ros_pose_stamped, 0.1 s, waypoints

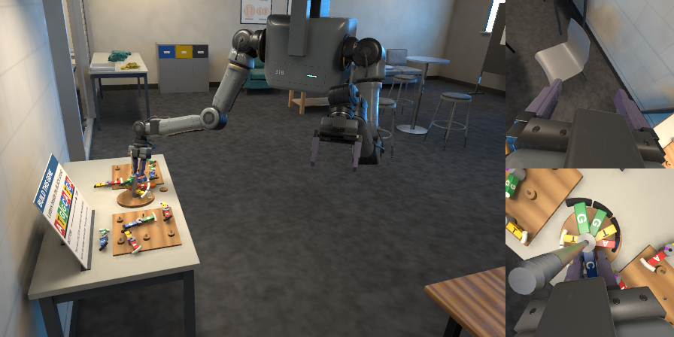R 302 -665 113, 33 8 -94, 20 -98 -1, 27. L 573 313 490, 73 18 -65, 24 -97 0, 94. Base. Camera 1453 543 854, -81 -43 -40, -48 88 4
right_pose: {position: {x: 0.3019, y: -0.6653, z: 0.1133}, orientation: {x: -0.980, y: -0.099, z: -0.171, w: 0.023}}
right_gripper: {position: 0.0269}
left_pose: {position: {x: 0.5729, y: 0.3132, z: 0.4896}, orientation: {x: -0.903, y: -0.110, z: -0.413, w: 0.051}}
left_gripper: {position: 0.0940}
base: {forward: 0.0000, left: 0.0000, turn_left: 0.000}

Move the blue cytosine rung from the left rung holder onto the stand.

right_pose: {position: {x: 0.2967, y: -0.6649, z: 0.1280}, orientation: {x: -0.980, y: -0.096, z: -0.171, w: 0.023}}
left_pose: {position: {x: 0.5728, y: 0.3138, z: 0.4900}, orientation: {x: -0.904, y: -0.112, z: -0.409, w: 0.050}}
base: {forward: 0.0002, left: 0.0004, turn_left: 0.000}
